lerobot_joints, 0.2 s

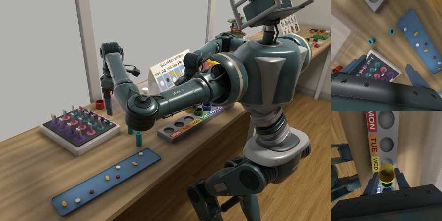R joints 90 -13 -91 98 -90 90 1, 261 145 96, 1 -1 -100, 94 34 0, 43. L joints 128 95 -110 111 -87 107 -123, 328 475 181, 1 0 -100, -64 77 -1, 110. Torso joints 314. Base. Camera -516 896 685, 68 -54 -50, -62 -79 0
{"right_j1.pos": 89.9, "right_j2.pos": -12.9, "right_j3.pos": -90.8, "right_j4.pos": 98.1, "right_j5.pos": -90.5, "right_j6.pos": 90.1, "right_j7.pos": 1.1, "right_grip.pos": 39, "left_j1.pos": 127.7, "left_j2.pos": 95.0, "left_j3.pos": -110.1, "left_j4.pos": 110.8, "left_j5.pos": -86.5, "left_j6.pos": 107.1, "left_j7.pos": -123.2, "left_grip.pos": 100, "t1.pos": 313.5, "forward.pos": 0.0, "left.pos": 0.0, "turn_left.pos": 0.0}

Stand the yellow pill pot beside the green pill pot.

{"right_j1.pos": 89.3, "right_j2.pos": -13.4, "right_j3.pos": -91.5, "right_j4.pos": 97.3, "right_j5.pos": -91.2, "right_j6.pos": 89.4, "right_j7.pos": 0.9, "right_grip.pos": 29, "left_j1.pos": 127.7, "left_j2.pos": 95.0, "left_j3.pos": -110.1, "left_j4.pos": 110.8, "left_j5.pos": -86.5, "left_j6.pos": 107.1, "left_j7.pos": -123.3, "left_grip.pos": 100, "t1.pos": 313.6, "forward.pos": -0.1, "left.pos": -0.3, "turn_left.pos": 0.0}
